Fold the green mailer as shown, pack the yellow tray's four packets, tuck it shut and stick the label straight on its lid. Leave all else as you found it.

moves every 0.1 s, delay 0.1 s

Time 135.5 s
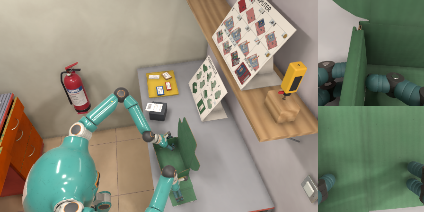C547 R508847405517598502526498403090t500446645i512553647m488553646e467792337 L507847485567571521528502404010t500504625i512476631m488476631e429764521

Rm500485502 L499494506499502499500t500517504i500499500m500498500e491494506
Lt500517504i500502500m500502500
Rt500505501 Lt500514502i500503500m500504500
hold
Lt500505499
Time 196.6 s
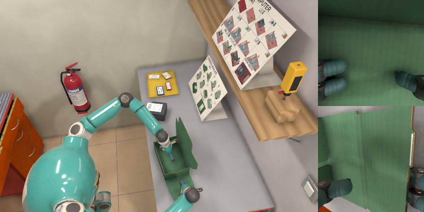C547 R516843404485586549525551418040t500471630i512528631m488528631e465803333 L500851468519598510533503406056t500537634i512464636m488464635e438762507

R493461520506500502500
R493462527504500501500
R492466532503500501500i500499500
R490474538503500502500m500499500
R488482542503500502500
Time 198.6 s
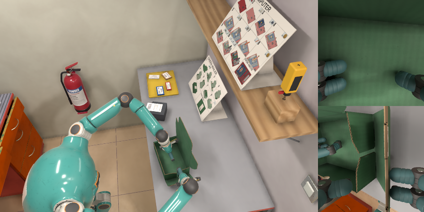C547 R513824411483581557523559423040t500471630i512528631m488528631e466797335 L500851468519598509533503406055t500537634i512465636m488464636e438762507

R528498459502500500500 Lt500501500
R528503462504502499500
R520520481506507493500
R513538496508513487500
R510545503510515484500e478544458
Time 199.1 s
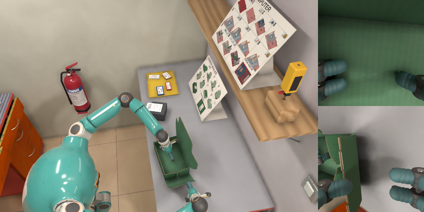C547 R526828395493577564522563426040t500471630i512528631m488528631e464797329 L500851468519598510533503406056t500537634i512464636m488464636e438762507

R508541504510515485500e477541466
R505525504506510491500 Li500498500
hold
R501501501500500499500 Lt500500501
hold
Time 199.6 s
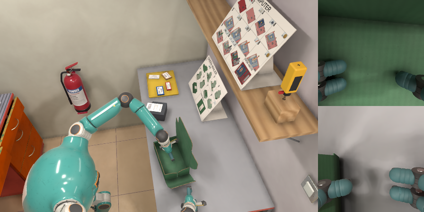C547 R529841396518569570521567429040t500471630i512528631m488528631e456812316 L500851468519598510533503406056t500537634i512464636m488464636e438762507

hold
R497504515502500501500
R493506530504500502500
R491502534505500502500
R492494532506500502500
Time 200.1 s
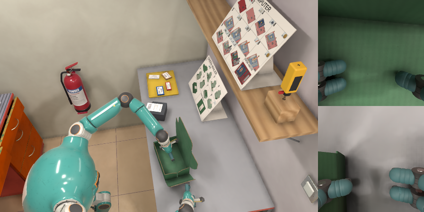C547 R526842404517566573521570432040t500471630i512528631m488528631e456814318 L500851468519598510533503406056t500537634i512464636m488464636e438762507

R492489531506500502500
R492486531505500502500
R491486531505500502500
R491489531505500502500t500500499
R493496527506500502500
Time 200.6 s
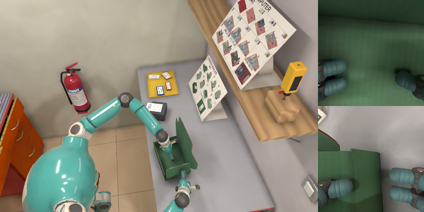C547 R521835421515558580518578440040t500471630i512528631m488528631e458816324 L500851468519598510533503406056t500537634i512464636m488464636e438762507

R494500524507500502500
R495503520506501502500
R497504518504502500500t500499501
R498508516494502496500
R498512514485502493500t500495504
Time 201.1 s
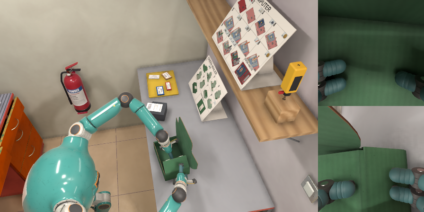C547 R519834431516550585516584448036t500474626i512528631m488528631e459819329 L500851468519598510533503406056t500536634i512464636m488463636e438762507

R499512510487502495500 Lt500501500
R501509504494501498500t500497504
Rt500499503m500499501
hold
R501505502498500500500t500499501i500499500 Li500500501
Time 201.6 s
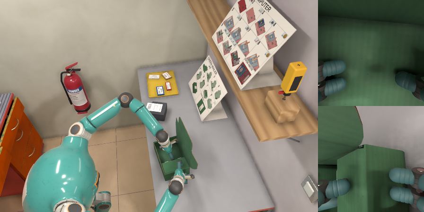C547 R518837434521561577520574436043t500468631i512528631m488529630e461815331 L500851468519598510533503406056t500537634i512463636m488463636e438762507

R502508503492501497500t500503499i500497499m500498500
R503511504486501495500
R502511504484501494500t500504498
R502511504485502493500m500498500
R502508502490501496500t500504499i500497500m500496500 Lt500500501i500500499
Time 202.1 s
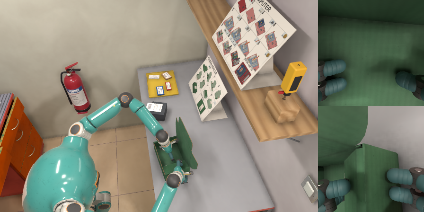C547 R519840435527572564524559423040t500469629i512525630m488528630e463810335 L500851468519598510533503406056t500537634i512463637m488464636e438762507

hold
Li500500499
R502504501i500498500m500496500
Ri500500501m500497500
Rt500501500
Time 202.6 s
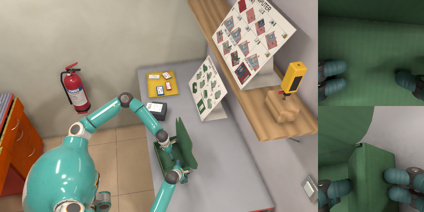C547 R519840435529575559525554419037t500471629i512522630m488527630e464808337 L500851468519598510533503406055t500537634i512465636m488464636e438762507

R502504501499501500500i500501500m500498500
R501506502493501496500t500499500i500501500
R501509504484501491500
R501511505479502489500 Lm500497504
R501512504478502489500m500499500 Lt500501501
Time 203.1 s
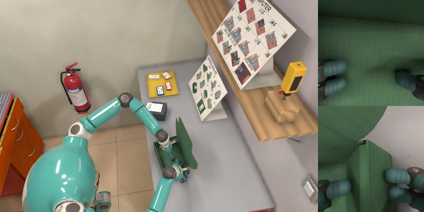C547 R519842435537580547528538412039t500469629i512523630m488526630e466805340 L500851468519598510533503406055t500537634i512465636m488464636e438762507

R502513503478501489500i500501500
R502512503478501488500 Li500499500
R502509502484501491500
hold
hold
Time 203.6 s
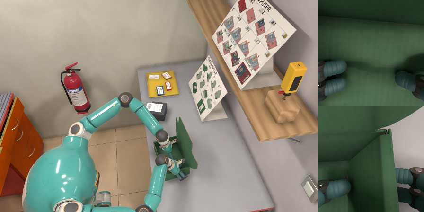C547 R519847436552584517530501404040t500469629i512526630m488527630e467799354 L500851468519598509533503406056t500537634i512464636m488463636e438762507

R503502499
R503501499t500504500i500495499m500497500
R503500498t500509497i500491497m500493498 Li500498500
R504500497499500500500t500509497
R503499496t500509497i500491497m500493498
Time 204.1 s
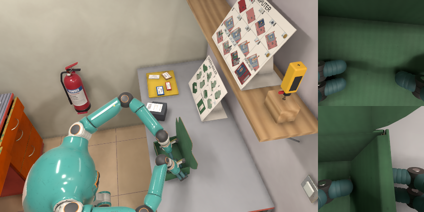C547 R520847435552584517529501404033t500473629i512522630m488523630e467799354 L500851468519598509533503406056t500536634i512464636m488463636e438762507

R503499497i500492497m500494498
R503500497t500506499i500493498m500494499 Lm500498505
R503500496t500506499i500493498m500495499 Li500499501
R503500496t500507498i500493498m500495499 Lt500501500
R504501496t500509496i500493497 L499514503
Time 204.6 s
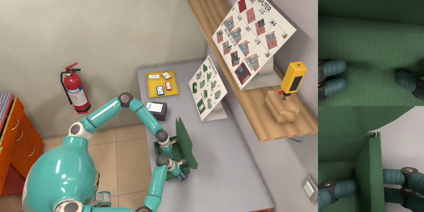C547 R520846433552584517530501405022t500477629i512516629m488517629e468799353 L500851468519598509533503406056t500537634i512464636m488464636e438762507

Rt500512495i500491497m500493498
R504502497t500513495i500490497
Ri500490496m500493497 Li500500499
R504502497t500514493i500490495m500493497
Ri500490495m500493497
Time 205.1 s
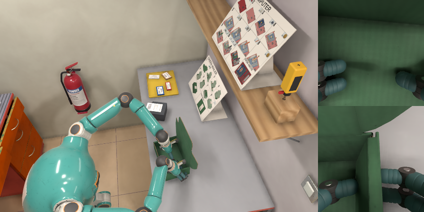C547 R520846433552584518530501405020t500478630i512515630m488515629e468799352 L500851468519598510533503406056t500537634i512464636m488464636e438762507

hold
hold
hold
Rt500514494i500489495m500492497 Lt500501501
hold
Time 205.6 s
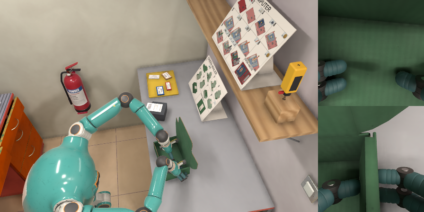C547 R520846433552584517530501405015t500481628i512513629m488513629e468799352 L500851468519598510533503406056t500537634i512464636m488464636e438762507

hold
Rt500512495i500489495m500492497 Li500498500
hold
Ri500489495m500492497 Lt500500501
Rt500510495i500489495m500492497
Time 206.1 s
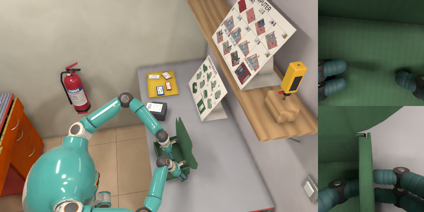C547 R521846432552584516529500404005t500487628i512509629m488509628e468799352 L500851468519598510533503406056t500537634i512464636m488464636e438762507

hold
R501501502500500499500t500509495i500491495m500493497
R502500502501500496500t500507496i500492496m500495498
R503499503503500493500t500505498i500494497m500496499
R504498503503500492500t500504498m500497499
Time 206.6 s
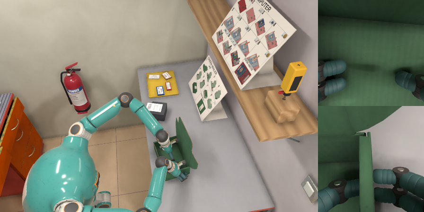C547 R521846432556581517529500404004t500487629i512509630m488509629e468799351 L500851468519598510533503406056t500536634i512464636m488463636e438762507

R504498503503500492500t500503499i500495498
R504497503503500491500t500502499i500495497m500498500
R503497503503500492500
R503502503502499495500
R503506503m500498499 Lt500501500
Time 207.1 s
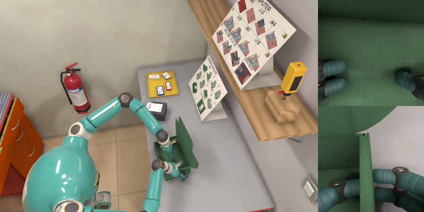C547 R522845433567571520529500404006t500486630i512509630m488509630e467801349 L500851468520598510533503406056t500536634i512463636m488463636e438762507

R503510502t500502499i500496498
R503512502500500500500i500497499
R503512502t500501500m500499500 Li500499500
Li500499500m500497504
Li500500501
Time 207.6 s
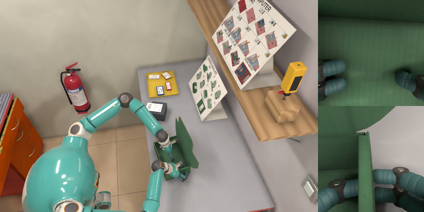C547 R523846433567571521530501404006t500486629i512509629m488509630e467802348 L500851468520598510532503405056t500537634i512463636m488464636e438762507

Rt500502499i500498500 Li500500501
Rt500504498i500497499m500497499 Lt500501501i500501500
R503511502t500508495i500493497m500493497
R503512502t500512493i500490495m500490495
R504513502
Ri500489495m500490495
R504514502
R505514503 Lm500497505
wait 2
R505515502t500510494i500490496m500491496
Rt500508496i500492497m500493497
R505516503t500506497i500493498m500494498
Rt500505497i500494498m500495498 Lt500501500
Rt500504498i500495499m500496499
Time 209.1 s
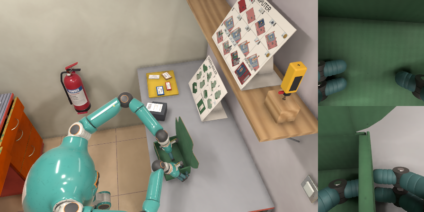C547 R523846433567571521530501405005t500487628i512509630m488509630e467802349 L500851468520598510532503405056t500537634i512464636m488464636e438762507

R506517503
Rt500503499i500496499m500497499
hold
Lm500496504
Rt500502499i500496499
Rt500503499i500495499m500496499
Rt500507496i500492497m500493497
Rt500512494i500489495m500490495
Rm500489495
Rt500511494
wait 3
R506517503t500508496i500491496m500492497
Rt500506497i500492497m500493497
Rt500505498i500494498m500495498 Lt500500501
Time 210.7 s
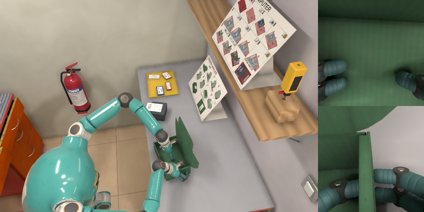C547 R523846433566572522530501405004t500488628i512509630m488510630e467802349 L500851468520597510532503405056t500537634i512464636m488464636e438762507

Rt500504498i500495498
Rt500503499m500496499
Rt500502499i500496499
Rm500497499
Lm500496504
Rt500502500m500497500
Ri500497499
Rt500501500m500498500 Lt500501500
R505513503i500499500m500499500
R504509503500500498500t500499499i500501500m500500499
R504505504t500498500i500502500m500502499
R504501504500499498500t500496500i500503500m500503500
R503497504t500495501i500504500m500504500
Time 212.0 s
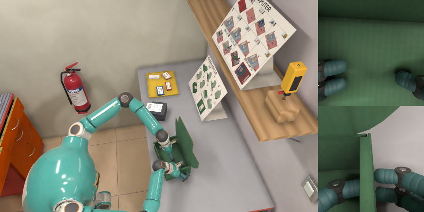C547 R524846434566572522531501405009t500485628i512511630m488512630e467802349 L500851468520598509532503405056t500537634i512464636m488463635e438762507

R501494503i500508500m500507500 Lm500496505
R500496502500500499500t500497501i500508500m500507500
Ri500505500m500504501
Ri500501500
hold
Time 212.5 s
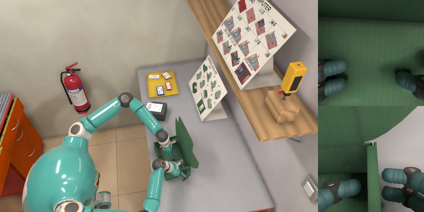C547 R524844435567570523532500405023t500480629i512520631m488520631e467801349 L500851468520598510532503405056t500537634i512464636m488464635e438762507

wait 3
R501502500
hold
hold
Lt500500501
hold
R501501501500500501500t500492500i500508500m500508500 L499511502t500495496i500505495m500505497
R501500500499500503500t500491500 L499507502m500506495
R501498500498500505500i500507500 L499503502t500496496i500504496
R500496500498500505500 L500496501i500503498m500505498e497495502
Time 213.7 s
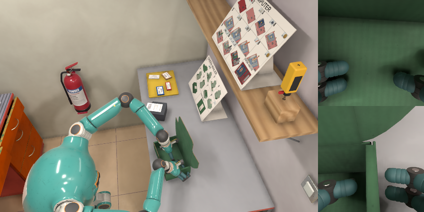C547 R524844434566572522532500405033t500474629i512525631m488525631e467801349 L500851468519598510533503405048t500533631i512468632m488466633e438762507

R499496499498500505500 L501490500i500503499
R500498498498500505500 L501489500t500499500
R496488497497500509500 L499484501t500498500
R489468496494500516500 L496471501500499500500t500497499i500502499m500503499
R481459489494500519500 L493461501500498500500t500498500i500501500m500501500
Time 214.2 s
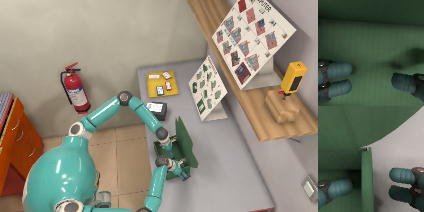C547 R523842434558579520532500405040t500471629i512528631m488527631e468796351 L500848468520598508533502406043t500531629i512472631m488471631e436759508

R474466480498500517500 L491461503500498500500i500500501
R472476470501501514500 L490461504i500499500e484481507
R470485463503502511500 L490463506e483482507
R468490460505502510500 L486467507498500501500
R467491459505502510500 L479473505496502502500
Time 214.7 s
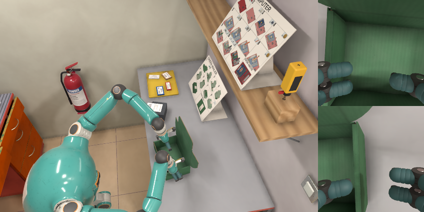C547 R510825424533593517530507405040t500471629i512528631m488527631e467786342 L496827470520598509535501406040t500529629i512472631m488472631e428749512

R467490459504502510500 L472481502494504503500
R467490459504502510500 L466489499491506504500
R467490459505503511500e481495453 L461493497489507504500
R467491459504503511500 L460495496488507503500
R467490459504502510500 L460495497488507503500
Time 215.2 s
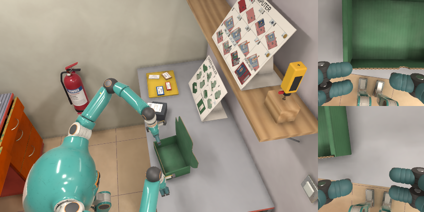C547 R489818400515595526524522405040t500471629i512528631m488527631e460785316 L479815471515599494527490404040t500529629i512472630m488472631e415748525

R467490459504502510500 L461495497488508504500e469509522
R467490459504502511500 L461495497488508504500e469510520
R467491459503502511500 L460495496488507503500e468512519
R474493469502502508500 L470497497491505502500
R487497485 L486498499495503501500
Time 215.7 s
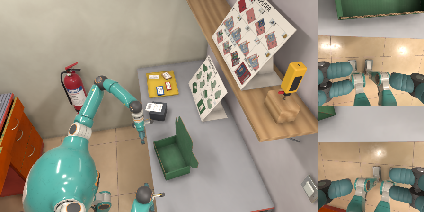C547 R469812378499594534515533407040t500471629i512528631m488527631e442781294 L457812470507595470515470406040t500529629i512472630m488472631e397754538

R498501497500500502500
hold
R501501500
Lt500502502i500498502m500498502
Lt500510509i500489510m500488510
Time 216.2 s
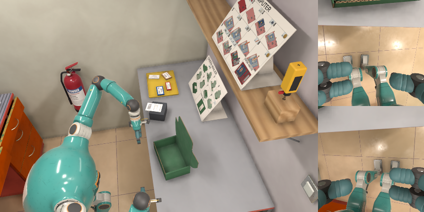C547 R466811375495594535513535407040t500471629i512528631m488527631e438780290 L453811469505594466513466407040t500529629i512472630m488472631e394755539

Lt500525516i500472516m500472516
Lt500538514i500466514m500466514
Lt500534506i500472506m500472506
Lt500518500
Lt500508498i500490499m500490499
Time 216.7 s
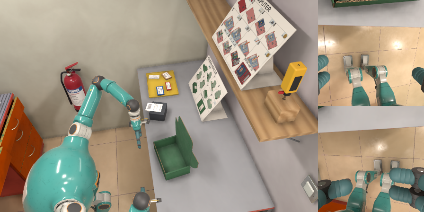C547 R466811375495594534513535407040t500471629i512528631m488527631e438780290 L453811469505594466513466407115t500567647i512436648m488436648e394755539

Lt500503499
Lm500497499
Rt500498502i500502502m500502502
Rt500493509i500512510m500512510
Rt500475516i500528516m500529515
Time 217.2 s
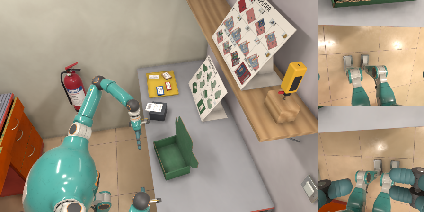C547 R466811375495594534513535407041t500470630i512528631m488528631e438780290 L453811469505594466513466407126t500575645i512425646m488426647e394755539

Rt500466514i500534513m500534513
Rt500468507i500528506m500528506
Rt500481501
Rt500489498i500510499m500510499
hold
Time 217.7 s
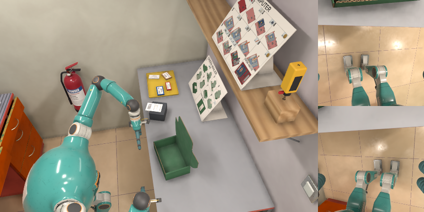C547 R466811375495594534513535407121t500430647i512569647m488568648e438780290 L453811469505594466513466407126t500575645i512425646m488426646e394755539

Rt500497499
hold
B500501500
B500503498
B501507496
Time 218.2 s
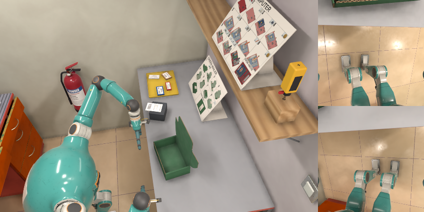C547 R466811375495594535513535407126t500425645i512574646m488574647e438780290 L453811469505594466513466407126t500575645i512425646m488426646e394755540

B502510495
B502514493
B502517491
B502520489
B503523488
